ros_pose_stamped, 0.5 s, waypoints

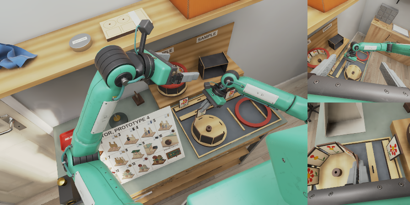R 544 -125 103, -4 63 -77, 100 7 1, 3. L 471 24 555, 20 -81 -56, -95 -30 9, 110. Base. Camera 112 181 958, 56 -10 -82, -35 -93 -13
right_pose: {position: {x: 0.5441, y: -0.1250, z: 0.1033}, orientation: {x: -0.641, y: -0.689, z: -0.232, w: 0.244}}
right_gripper: {position: 0.0031}
left_pose: {position: {x: 0.4710, y: 0.0241, z: 0.5545}, orientation: {x: 0.725, y: -0.503, z: 0.355, w: 0.309}}
left_gripper: {position: 0.1100}
base: {forward: 0.0000, left: 0.0000, turn_left: 0.000}

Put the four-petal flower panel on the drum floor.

right_pose: {position: {x: 0.5405, y: -0.1223, z: 0.1003}, orientation: {x: -0.638, y: -0.692, z: -0.231, w: 0.246}}
right_gripper: {position: 0.0001}
left_pose: {position: {x: 0.4711, y: 0.0239, z: 0.5545}, orientation: {x: 0.725, y: -0.503, z: 0.355, w: 0.309}}
base: {forward: 0.0000, left: -0.0001, turn_left: 0.000}
